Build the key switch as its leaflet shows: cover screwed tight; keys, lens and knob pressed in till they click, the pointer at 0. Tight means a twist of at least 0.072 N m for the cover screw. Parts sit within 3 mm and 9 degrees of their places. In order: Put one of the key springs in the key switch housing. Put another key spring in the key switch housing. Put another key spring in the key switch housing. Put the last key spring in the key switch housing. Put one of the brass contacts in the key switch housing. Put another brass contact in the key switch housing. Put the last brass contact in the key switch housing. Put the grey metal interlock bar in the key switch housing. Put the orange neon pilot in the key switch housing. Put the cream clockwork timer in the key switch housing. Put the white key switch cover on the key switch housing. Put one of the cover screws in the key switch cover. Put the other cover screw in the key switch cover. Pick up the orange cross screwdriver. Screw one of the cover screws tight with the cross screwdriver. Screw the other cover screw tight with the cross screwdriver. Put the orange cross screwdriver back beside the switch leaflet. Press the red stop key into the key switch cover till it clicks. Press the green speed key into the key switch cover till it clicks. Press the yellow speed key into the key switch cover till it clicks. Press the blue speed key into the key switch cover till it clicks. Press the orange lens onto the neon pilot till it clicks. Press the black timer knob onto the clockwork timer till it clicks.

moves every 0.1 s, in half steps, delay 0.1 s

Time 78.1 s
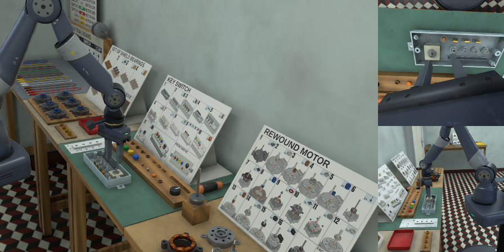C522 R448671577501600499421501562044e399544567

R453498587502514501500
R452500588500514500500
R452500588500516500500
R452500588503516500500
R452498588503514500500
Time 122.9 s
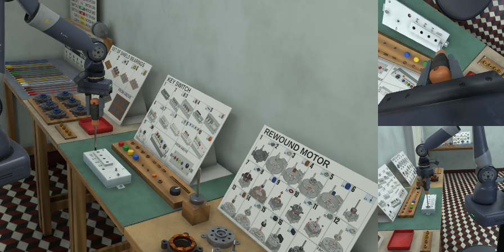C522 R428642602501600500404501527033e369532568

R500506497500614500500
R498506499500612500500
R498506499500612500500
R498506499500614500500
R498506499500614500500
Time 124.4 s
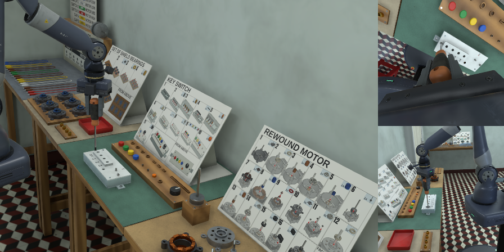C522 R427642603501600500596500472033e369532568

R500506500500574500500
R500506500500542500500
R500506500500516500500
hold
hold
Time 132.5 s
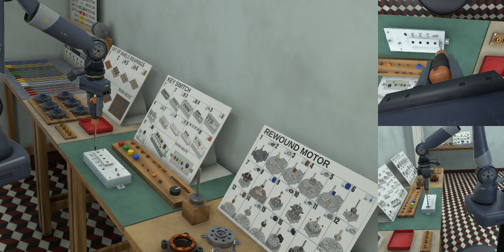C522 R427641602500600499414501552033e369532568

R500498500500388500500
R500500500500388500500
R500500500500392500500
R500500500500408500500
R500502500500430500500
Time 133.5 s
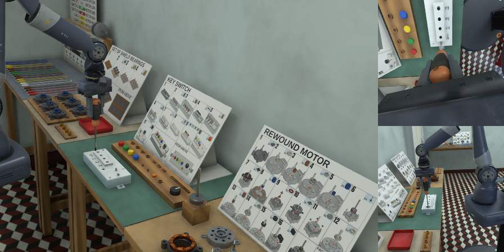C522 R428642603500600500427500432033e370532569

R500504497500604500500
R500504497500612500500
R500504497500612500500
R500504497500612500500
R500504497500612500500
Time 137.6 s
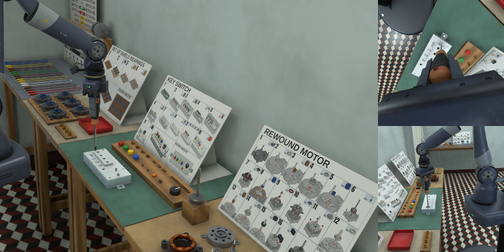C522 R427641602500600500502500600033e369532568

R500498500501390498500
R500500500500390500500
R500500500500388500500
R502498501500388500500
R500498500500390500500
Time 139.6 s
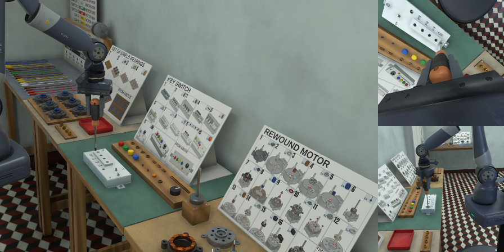C522 R428642602501600500402500517033e370532569

R500504497500614500500
R500504497500612500500
R498504499500612500500
R498504499498614499500
R498504499500614500500
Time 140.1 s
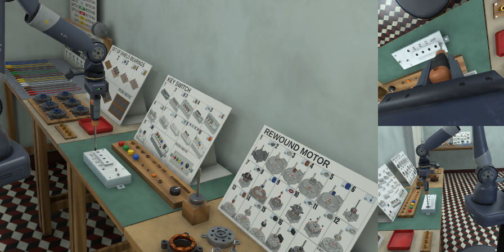C522 R427642602500600500465500594033e370532568

R500504497500614500500
R500504500500614500500
R500504500500612500500
R498504499500614500500
R498504499500614500500
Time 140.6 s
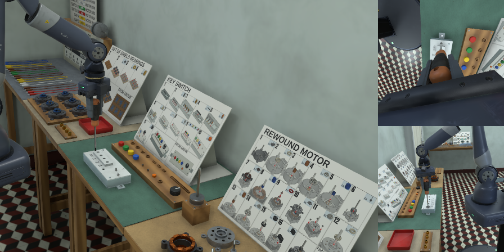C522 R427642602500600500564500576033e370532569

R500504500500614500500
R500504500500612500500
R500504500500614500500
R500504500501610498500
R500504500500594500500
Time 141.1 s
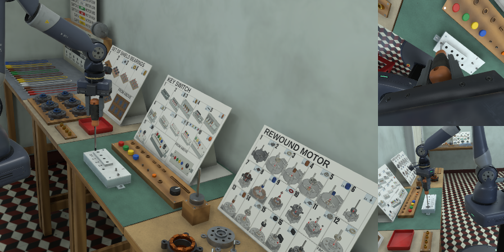C522 R427642603500600500598500481033e370532569

R500504500500572500500
R500504500500542500500
R498504499500516500500
hold
hold
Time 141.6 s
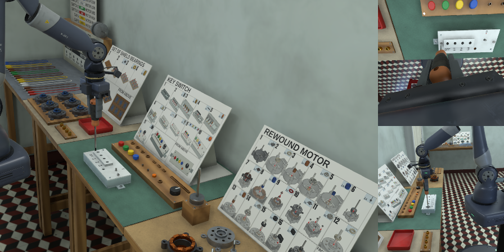C522 R427642603500600500575500433033e370532569

R500498500
R500492500500496500500
R498490499500472500500
R500492497500442500500
R500498497500414500500
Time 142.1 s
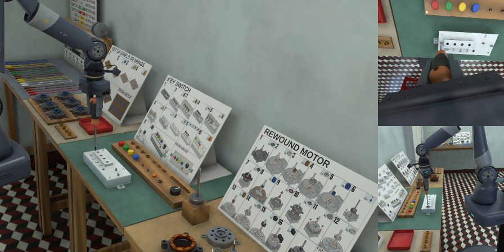C522 R427641603500600500584500446033e369532568

R501500498500396500500
R501500498500386500500
R500498497500384500500
R500498497500384500500
R501498498500386500500
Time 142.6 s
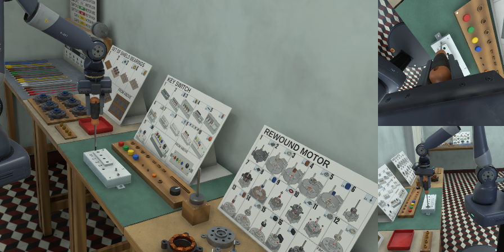C522 R427641602501600500591500542033e369531568

R501500498500386500500
R501500498500384500500
R500500500500386500500
R500498500499384502500
R500498500499386502500
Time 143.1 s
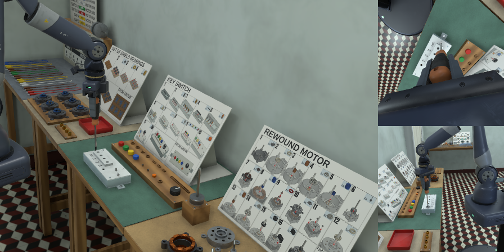C522 R427641602500600500505500600033e369532568

R501500498500388500500
R501500498501404498500
R500498500500428500500
R500498500500460500500
R500500500500486500500
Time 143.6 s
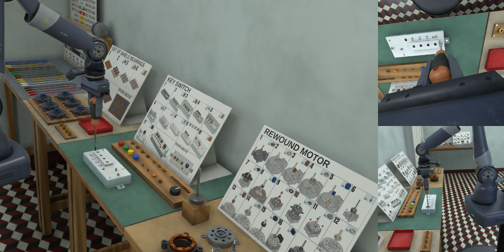C522 R428641602500600500427500569033e369532568

hold
hold
R500500500
R500504500
R500506500
R498508499500504500500
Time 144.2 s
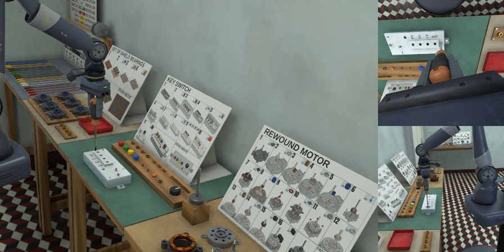C522 R428642603500600500426501567033e369532568

R498506499500526500500
R498504499500556500500
R498504499500584500500
R498504499500602500500
R498504499500610500500
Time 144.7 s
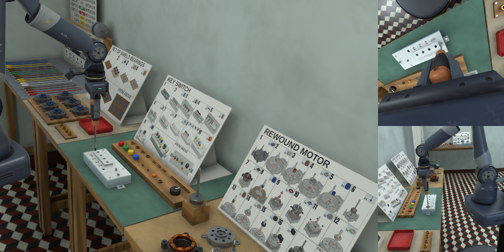C522 R427642603501600499466501594033e370532569

R498504499501612498500
R498504499501614498500
R498504499500614500500
R498504499502614501500
R498504499501612498500
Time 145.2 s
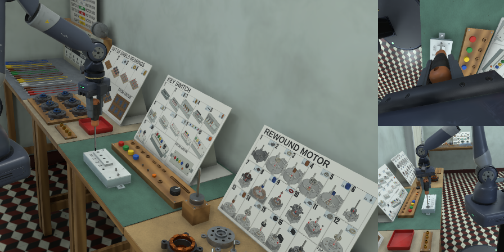C522 R427642603500600499564500577033e370532569

R498504499501614498500
R500504500500610500500
R500504500502594501500
R500504500500572500500
R500504500501542498500
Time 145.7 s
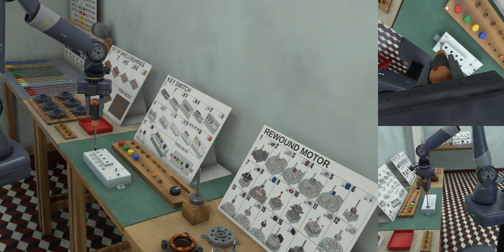C522 R427642603500600500600500492033e370532569

hold
hold
hold
R500488500
R501474498500496500500
R503464495500474500500
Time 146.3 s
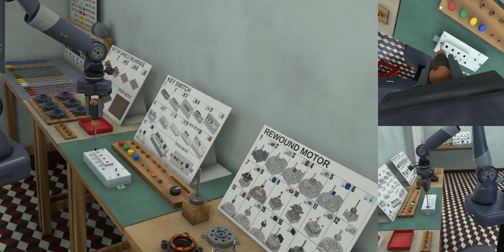C522 R427642603501600500598499481033e369532568

R505466489500448500500
R512480479500422500500
R518488471500404500500
R523494465499396502500
R526494460499394502500
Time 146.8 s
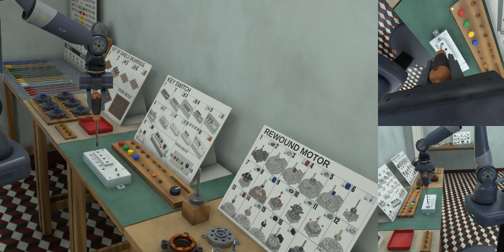C522 R430635599501600500593499536033e366531566

R531494453500394500500
R534496448500396500500
R537498445498396499500
R537498445498396499500
R538498443498394499500
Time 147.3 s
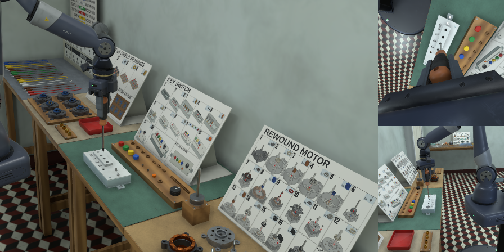C522 R438634586500600500521500598033e370531563

R537500445499396502500
R536500447499396502500
R534502448498396499500
R532504452500394497500
R527504458500396500500
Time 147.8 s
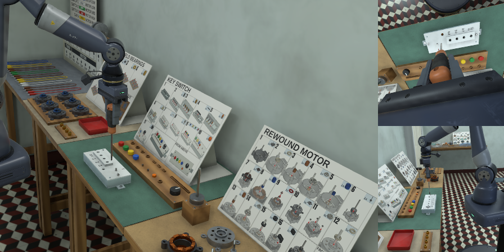C522 R448635571500600499430500571033e376533560

R523506465500396500500
R518508471500398500500
R514514480498412499500
R508518489498434499500
R502512494500464500500
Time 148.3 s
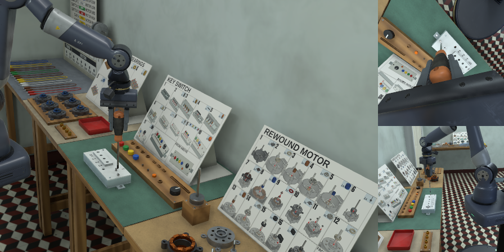C522 R454637562500600500401500485033e382535558

R500504497500488500500
hold
hold
R497504500
R497508500
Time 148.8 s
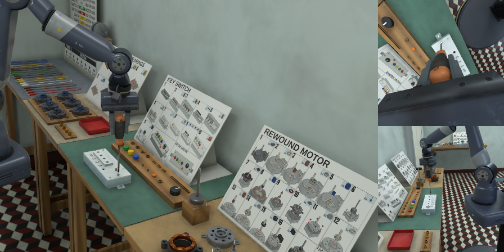C522 R455639561500600499405500469033e383535558

R499512502
R499510502500504500500
R498506499500528500500
R498504499500556500500
R498504499500582500500
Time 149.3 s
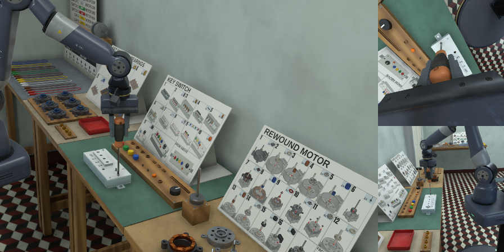C522 R455642561500600499403500478033e384536558

R498504499500600500500
R498504499500610500500
R498504499500610500500
R498504499500610500500
R498504499500612500500
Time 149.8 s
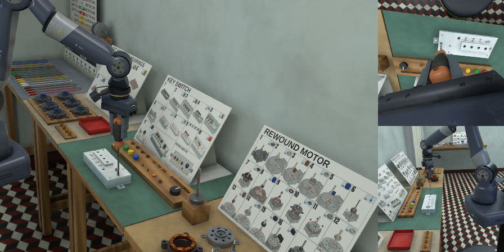C522 R454642561500600499423501563033e384536558

R498502499500612500500
R498502499500610500500
R498502499500612500500
R497502500500610500500
R497502500500612500500
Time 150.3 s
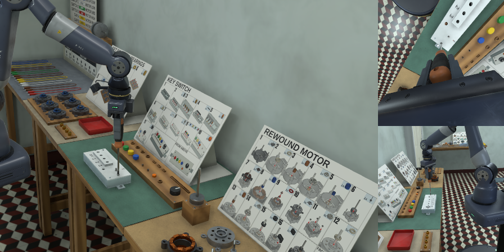C522 R454642561500600499516501599033e384536558

R497502500500612500500
R497502500501610498500
R497502500501612498500
R500502500500612500500
R500502500502610501500
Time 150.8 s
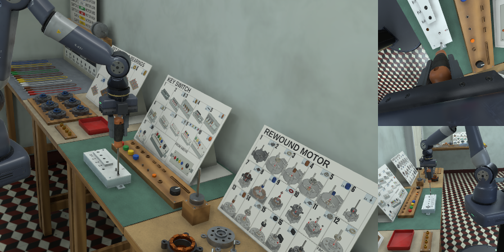C522 R454642561501600499594499535033e384535558

R500502500500610500500
R499502502500610500500
R499502502500610500500
R499502502501608498500
R500502500501594498500
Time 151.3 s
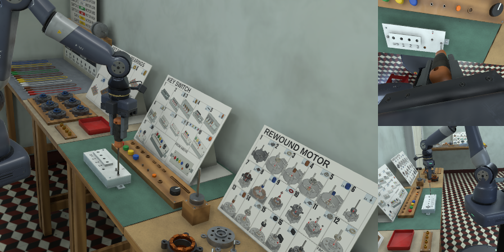C522 R454642561500600500578500437033e384536558

R500502500500572500500
R500502500500540500500
hold
hold
R498496499
